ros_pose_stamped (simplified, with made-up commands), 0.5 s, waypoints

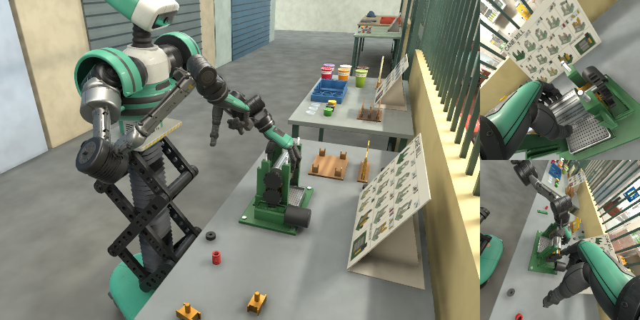R 422 -221 330, 0 -2 -100, 34 94 -2, 70, tips 15 -12 123, 15 101 125, 6 44 75, -10 39 70, -22 39 61. L 519 -9 150, 0 2 -100, -100 -1 0, 62, tips 15 -8 124, 21 -85 126, 4 -86 125, -13 -86 121, -27 -88 109. Base. Camera 777 -1057 706, -32 84 -44, 93 36 -1
right_pose: {position: {x: 0.4219, y: -0.2214, z: 0.3297}, orientation: {x: -0.171, y: -0.985, z: 0.009, w: 0.000}}
right_gripper: {position: 0.0698}
right_thumb: {thumb_x: 0.0154, thumb_y: -0.0121, thumb_z: 0.1231}
right_index: {index_x: 0.0154, index_y: 0.1014, index_z: 0.1251}
right_middle: {middle_x: 0.0061, middle_y: 0.0440, middle_z: 0.0748}
right_ring: {ring_x: -0.0103, ring_y: 0.0392, ring_z: 0.0696}
right_little: {little_x: -0.0218, little_y: 0.0389, little_z: 0.0606}
left_pose: {position: {x: 0.5187, y: -0.0086, z: 0.1499}, orientation: {x: -0.711, y: 0.703, z: 0.006, w: 0.007}}
left_gripper: {position: 0.0623}
left_thumb: {thumb_x: 0.0150, thumb_y: -0.0081, thumb_z: 0.1244}
left_index: {index_x: 0.0209, index_y: -0.0851, index_z: 0.1257}
left_middle: {middle_x: 0.0041, middle_y: -0.0857, middle_z: 0.1250}
left_ring: {ring_x: -0.0126, ring_y: -0.0858, ring_z: 0.1215}
left_little: {little_x: -0.0272, little_y: -0.0880, little_z: 0.1094}
base: {forward: 0.0000, left: 0.0000, turn_left: 0.000}

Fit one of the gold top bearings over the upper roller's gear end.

right_pose: {position: {x: 0.4257, y: -0.2822, z: 0.2841}, orientation: {x: -0.166, y: -0.986, z: 0.011, w: -0.024}}
right_gripper: {position: 0.0411}
right_thumb: {thumb_x: 0.0146, thumb_y: 0.0089, thumb_z: 0.1244}
right_index: {index_x: 0.0145, index_y: 0.0807, index_z: 0.1256}
right_middle: {middle_x: 0.0060, middle_y: 0.0439, middle_z: 0.0743}
right_ring: {ring_x: -0.0096, ring_y: 0.0402, ring_z: 0.0664}
right_little: {little_x: -0.0217, little_y: 0.0388, little_z: 0.0604}
left_pose: {position: {x: 0.5189, y: -0.0086, z: 0.2050}, orientation: {x: -0.711, y: 0.703, z: 0.006, w: 0.007}}
left_gripper: {position: 0.0620}
left_thumb: {thumb_x: 0.0152, thumb_y: -0.0083, thumb_z: 0.1244}
left_index: {index_x: 0.0209, index_y: -0.0849, index_z: 0.1257}
left_middle: {middle_x: 0.0041, middle_y: -0.0856, middle_z: 0.1250}
left_ring: {ring_x: -0.0126, ring_y: -0.0853, ring_z: 0.1215}
left_little: {little_x: -0.0276, little_y: -0.0874, little_z: 0.1092}
